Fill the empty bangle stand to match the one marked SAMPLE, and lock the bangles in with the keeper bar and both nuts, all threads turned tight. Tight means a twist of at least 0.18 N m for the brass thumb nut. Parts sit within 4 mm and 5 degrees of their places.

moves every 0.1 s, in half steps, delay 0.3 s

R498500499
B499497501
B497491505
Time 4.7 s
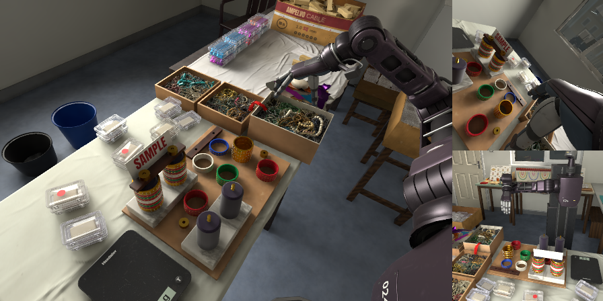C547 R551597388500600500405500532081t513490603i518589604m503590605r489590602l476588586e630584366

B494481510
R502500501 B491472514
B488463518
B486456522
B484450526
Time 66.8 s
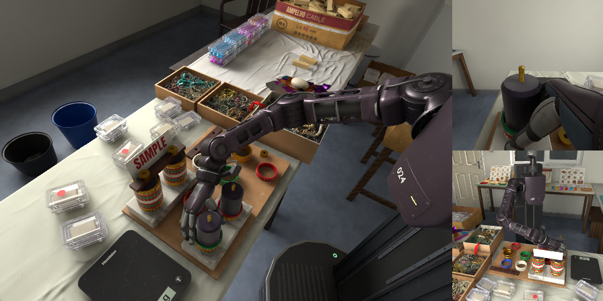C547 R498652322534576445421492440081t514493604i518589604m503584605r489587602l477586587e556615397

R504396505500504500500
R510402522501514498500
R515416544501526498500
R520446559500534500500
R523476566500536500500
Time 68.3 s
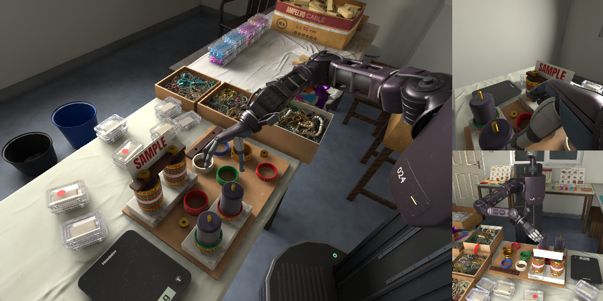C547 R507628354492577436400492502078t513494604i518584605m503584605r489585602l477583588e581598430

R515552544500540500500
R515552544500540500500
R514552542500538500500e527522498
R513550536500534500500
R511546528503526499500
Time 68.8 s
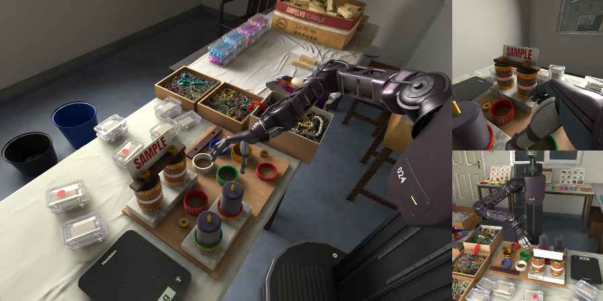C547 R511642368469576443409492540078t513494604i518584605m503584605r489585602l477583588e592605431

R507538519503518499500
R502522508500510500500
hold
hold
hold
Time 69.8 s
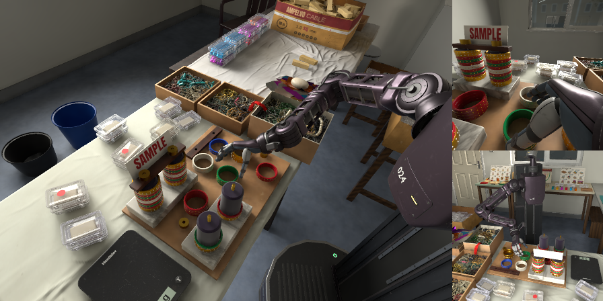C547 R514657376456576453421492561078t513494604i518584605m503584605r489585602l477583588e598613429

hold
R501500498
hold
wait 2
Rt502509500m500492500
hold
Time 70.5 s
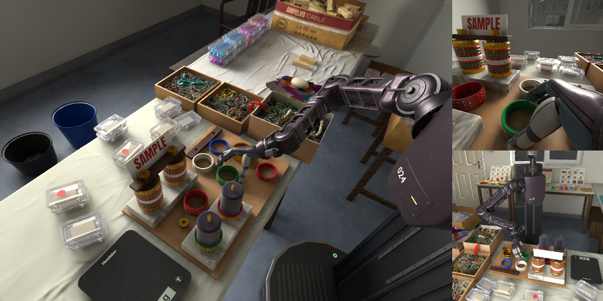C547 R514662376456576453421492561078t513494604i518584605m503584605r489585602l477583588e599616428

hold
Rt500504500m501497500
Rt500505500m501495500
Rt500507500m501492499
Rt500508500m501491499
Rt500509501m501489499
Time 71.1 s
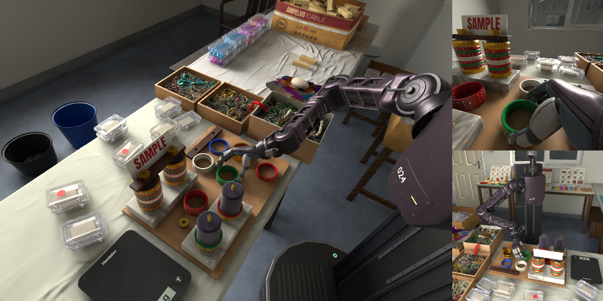C547 R514662376456576453421492561068t514501604i518584605m503579605r489585602l477583588e599616428

Rt500511501m500488499
hold
hold
hold
R500470496501496498500
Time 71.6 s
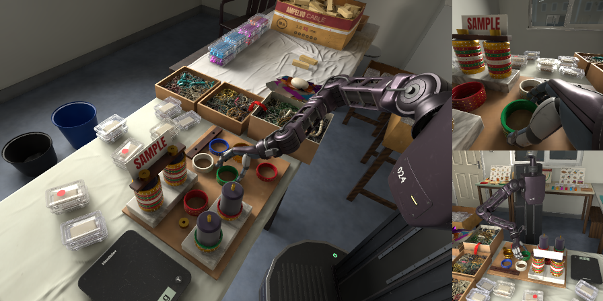C547 R514662376456576453421492561067t515501605i518584605m504577605r489585602l477583588e599616428

R499442490501490498500
R497424482500480500500
R496420472500470500500
R498422466500464500500e483446520
R499428464500462500500e482448517
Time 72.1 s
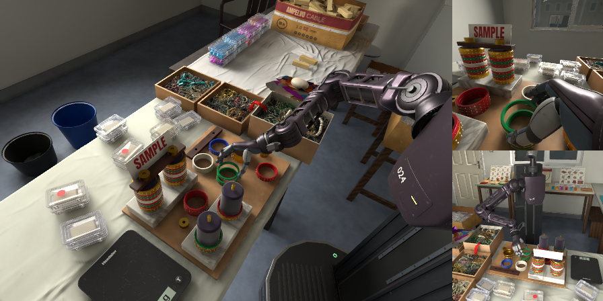C547 R514654375459577451418493557066t515502605i518584605m503577605r489585602l477583588e599613430

R498432466500462500500e481454512
R497432463500462500500e479458508
R496438460500464500500
R497446456500462500500
R496458449498462499500
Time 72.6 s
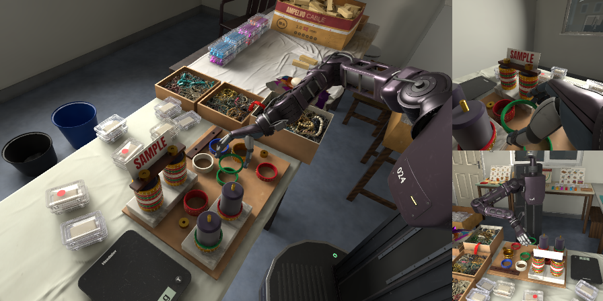C547 R514635366477577441404492528066t515502605i518584605m503577605r489585602l477583588e594600434

R498470442498462499500
R497488440500466500500
R498498438500468500500
R499508448500476500500
R499510464500484500500
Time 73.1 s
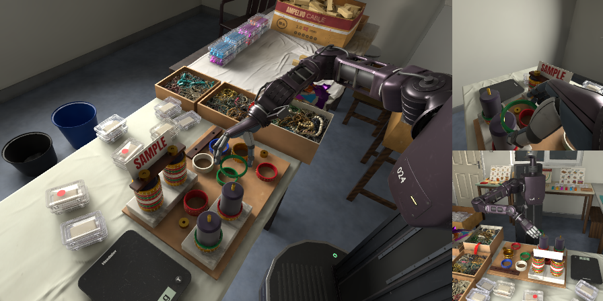C547 R513624353498577436400493495066t515502605i518584605m503577605r489585602l477583588e585595432

R502506482500492500500
R501502494
hold
hold
R501518498499500502500
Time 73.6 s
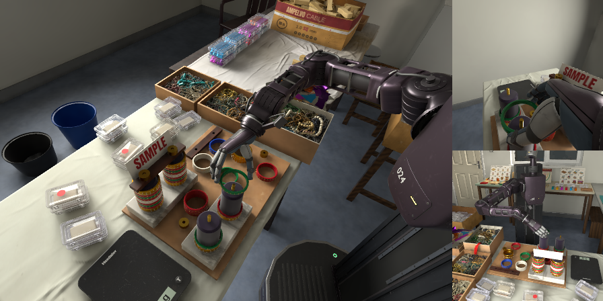C547 R513626344509577437403493478066t515502605i518584605m503577605r489585602l477583588e577597428

R501536498
R501540498
R501532498
R501528498
R501526498
R501536498
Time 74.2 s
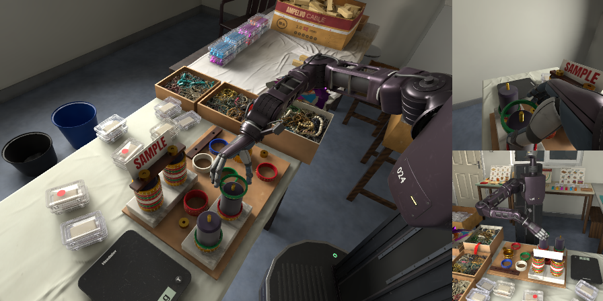C547 R513630344508576436403492478066t515502605i518584605m503577605r489585602l477583588e577600427

R501546498
R501556498e501516494
R499560497
R499552497
R501538498
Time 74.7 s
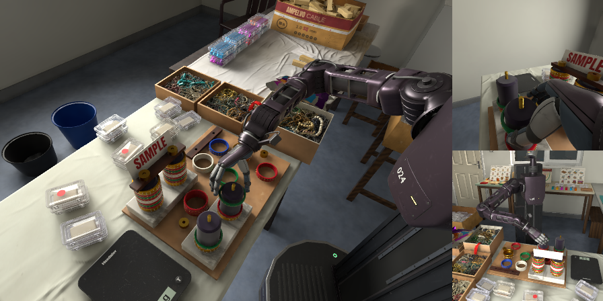C547 R513641344508576436403492478066t515502605i518584605m503577605r489585602l477583588e578604426

R501520498
hold
hold
hold
Rt499501500m500500501
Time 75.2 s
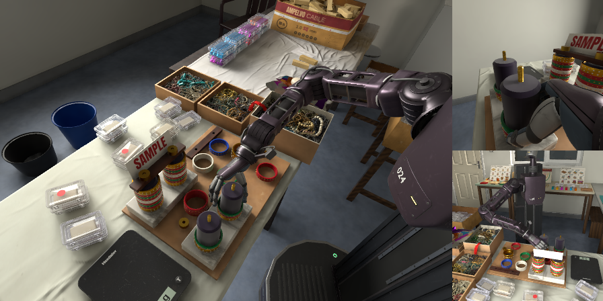C547 R513652344508576436403492478066t515502605i518584605m503577605r489585602l477583588e578608424

R501498498t500499500m500499500
Rt500498500i500502500m500502500r500502500l500502500
Rt500496500i500504499m500503499r500504500l501502499
Rt500496500m500504500l501503499
Rt500496500i500499500m500506500r500499500l500505497
R501494498t499497500i500497501m500504500r500496500l499502499
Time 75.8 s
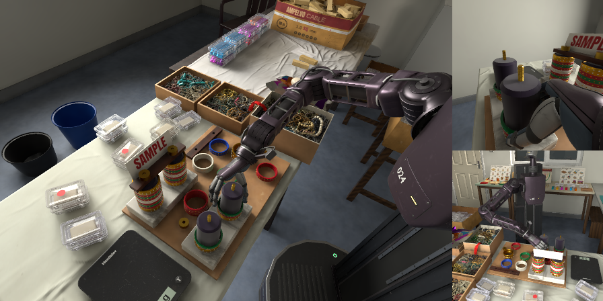C547 R513652344508577436403492478070t515499605i518585605m503578605r489586602l477584588e578608424

R501470498t498499500l499500500
R502442501l500498502
R506418506500496500500
R514410516500490500500t499500500l500498501
R529422537500480500500
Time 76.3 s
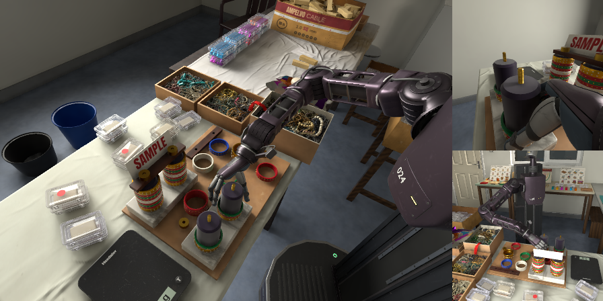C547 R513650344508577436403492478078t514494605i518585605m503584605r489585602l476588586e578607424

R544444555501470498500
R550474564498464499500
R550498564498462499500l500502499
R548518560500462500500
R545530556500462500500
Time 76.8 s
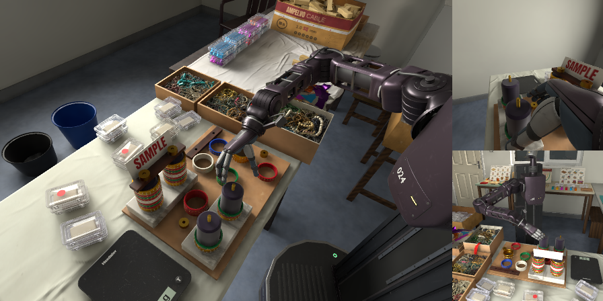C547 R517632350514577438405492469078t513494605i518585605m503585605r489585602l477583588e583595432

R543542552498460499500
R541552548498462499500
R539560547500462500500
R537564546501462498500
R537564544501464498500
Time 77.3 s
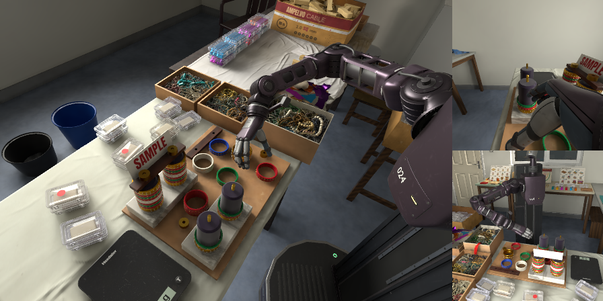C547 R531634366534577445421492440078t513494605i518585605m503585605r489585602l477584588e592594435

R533562539501468498500
R524554529502476501500
R516542517502484501500
R507522507503492499500
hold
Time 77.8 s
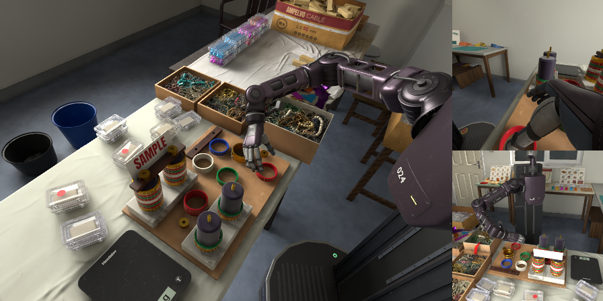C547 R542651380551576460447492416078t513494605i518585605m503585605r489585602l477584588e591601433

R501500498
hold
R501502498500500500500
R501516498
R501532498
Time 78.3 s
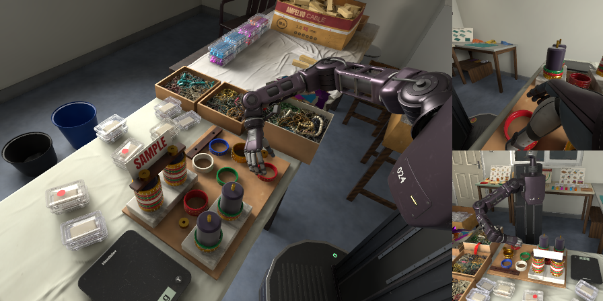C547 R544657383554576465453492412078t513494605i518585605m503585605r489585602l477584588e589603431

R501536498e491510492
R501528498
R500514500
R501506498
hold
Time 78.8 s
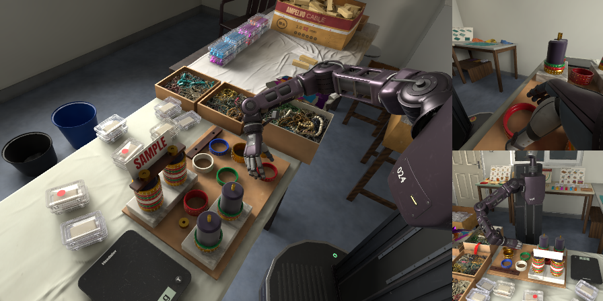C547 R544663383554576464453492412078t513494605i518585605m503585605r489585602l477584588e588605430

hold
Rt501505500m500494500
Rt501509500m500492500
hold
hold
Rt501505500m500496501
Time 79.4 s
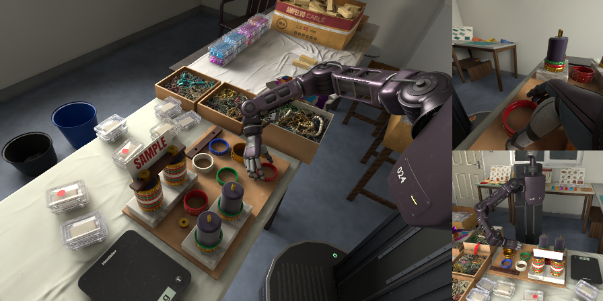C547 R544665383554576465453492412076t513496605i518585605m503583605r489585602l477584588e588606429

Rt501507500m501494501
Rt501508499m501491500
Rt501509499m501490499
Rt500509500m501488499
Rt499509500m500487498
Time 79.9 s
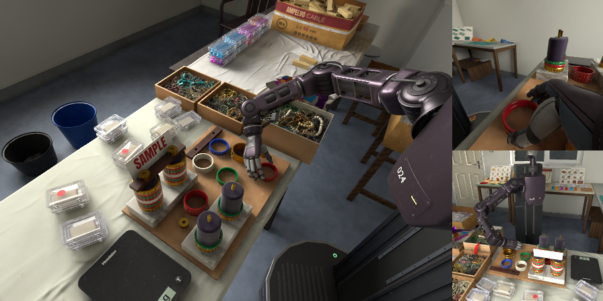C547 R544664383554576465453492412067t515502604i518585605m503579606r489585602l477584588e588606429

hold
hold
R495468492
R488436481500502500500
R477416465502504501500
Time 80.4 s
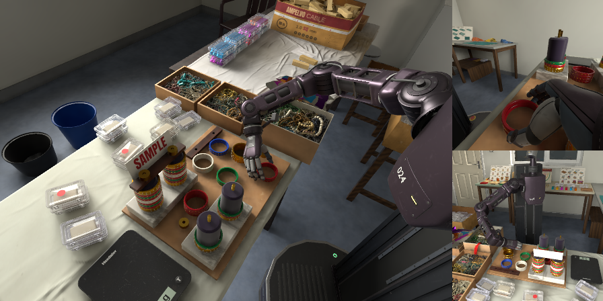C547 R544665383554576465453492412066t516503604i518585605m503577605r489585602l477584588e588606429

R466412449500508500500
R458414439500510500500
R454414434500510500500
R452416433499508502500
R452418433497510501500e452480482
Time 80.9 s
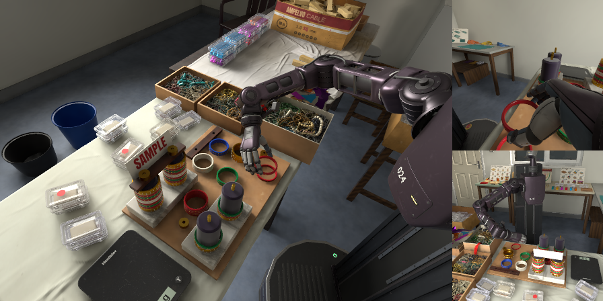C547 R538647375553576463450493414066t516503604i518585605m503577605r489585602l477584588e587601431

R450426429498510499500
R446434423500510500500
R443452416500510500500
R439470411500512500500
R434492408499510502500
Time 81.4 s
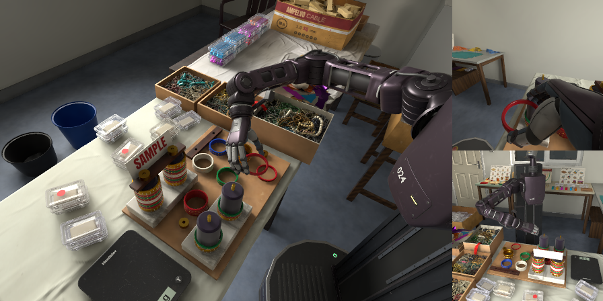C547 R525626357550576459443492418066t516503604i518585605m503577605r489585602l477584588e575597427

R434506408499510502500
R438516410500510500500e444504431
R443518416502510501500
R455520435501508503500
R472520457
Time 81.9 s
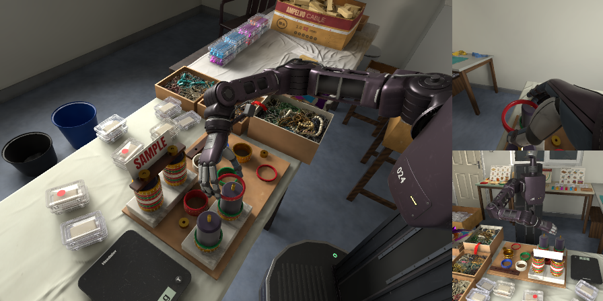C547 R509621336546576455437492423066t516503604i518585605m503577605r489585602l477584588e557597412

R488514478
hold
R501500498
R501500498500502500500
hold
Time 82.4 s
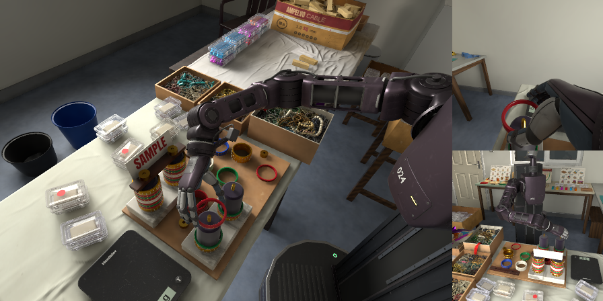C547 R499626321544576453433492426066t516503604i518585605m503577605r489585602l477584588e548598398

hold
R499518502
R498534503
R500538500
R501532498
R501526498
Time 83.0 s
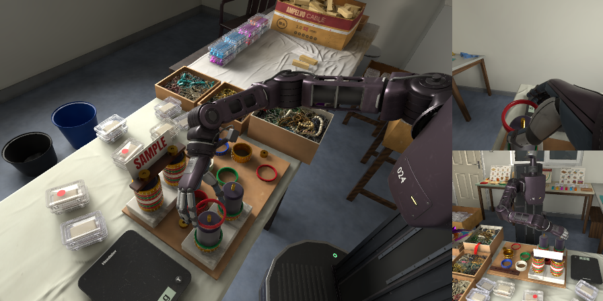C547 R498627322543576452433492427066t516503604i518585605m503577605r489585602l477584588e549599398

R503524499
R501532498
R501542498
R502550497
R501550498e504518490
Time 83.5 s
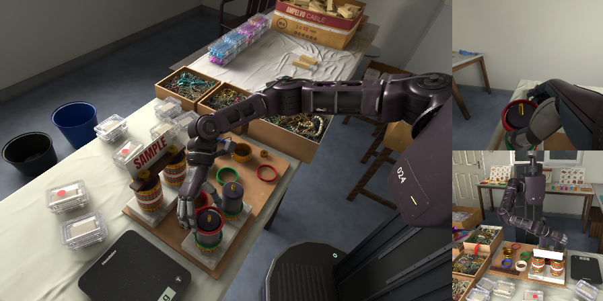C547 R498636322543576452432492427066t516503604i518585605m503577605r489585602l477584588e550604397

R501544498
R501530498
R502518497
R501506498
hold
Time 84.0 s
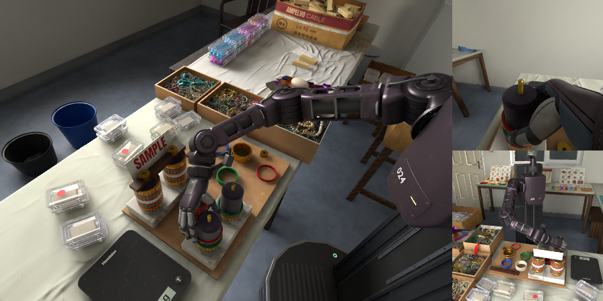C547 R498648322544576452433492427066t516503604i518585605m503577605r489585602l477584588e550609394

hold
Rt498500500m500499500
Rt499500500
Rt500499500i500501500m500501500r500501500
R501498498t501498500i500503499m500502500r500504500l500503499
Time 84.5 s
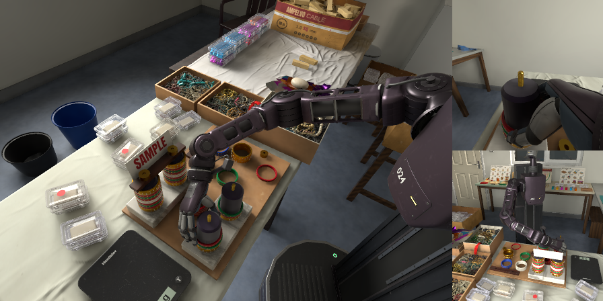C547 R498650322543576452432492427066t516503604i518585605m503577605r489585602l477584588e551610393

Rt501496500i500504499m500504500r500505500l500504498
Rt499491500m500506500
Rt497494500i500501500r500499500l500499500
R501494498i500497501m501502500r500495500l500497502
R501468498t498501500
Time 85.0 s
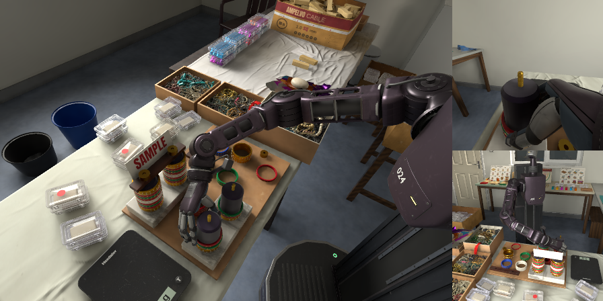C547 R498650322543576452432492427071t516500604i518586605m503580605r489588602l477586587e551610393

R501440503502500504500
R497422520510498511500
R491422537516498517500
R487450548522496521500
R484486553525496525500e504464528
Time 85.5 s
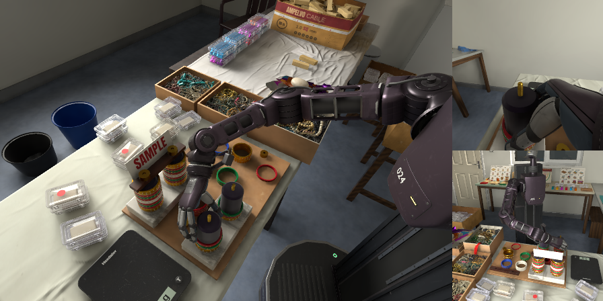C547 R498646322543577452433492427079t513494604i518585606m504585605r489585602l477585587e550607395

R485514552527496526500e508474526
R487526548528494527500
R490538543528494527500
R489546540527496528500
R490550536527496526500
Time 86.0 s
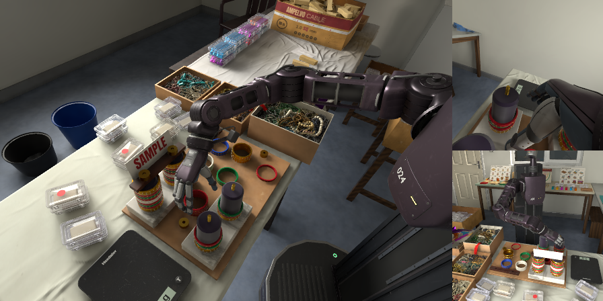C547 R494635335527592470436494423078t513494604i518585606m504585605r489585602l477585588e551596403

R492550533523496524500
R495546523517496518500
R498538515513498513500
R500522507
hold
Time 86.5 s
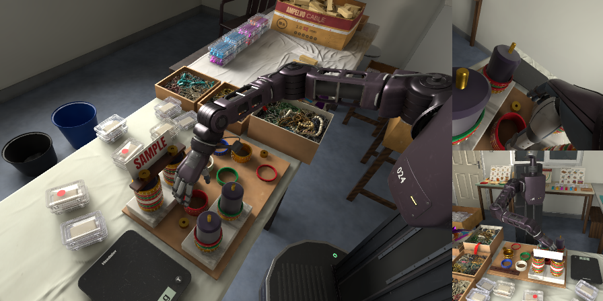C547 R490648347505600494440498420078t513494604i518585606m504585605r489585602l477585588e554597407

hold
hold
R502516497
R502532497
R502536497
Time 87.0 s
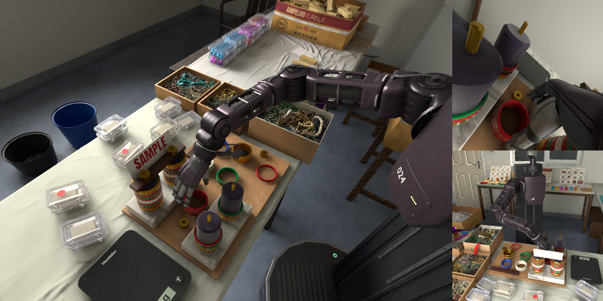C547 R489653350500600500441500419078t513494604i518585606m504585605r489585602l477585588e555599408

R502528497
R502516497
hold
hold
Rt501508500i500502499m500494500
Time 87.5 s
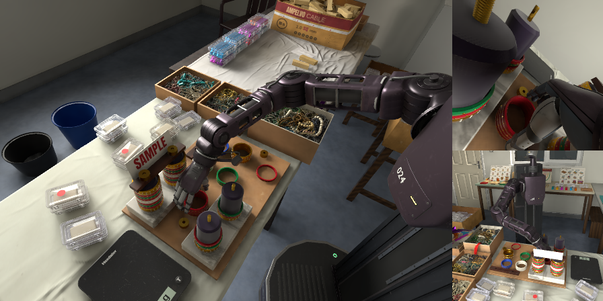C547 R489660349500600500441500419078t513494604i518585606m504585605r489585602l477585588e555602406

Rt501509500m500492500
hold
Rm500496500
Rt500504500m499494500
Rt501506501m499492500
Rt501508501m500491499
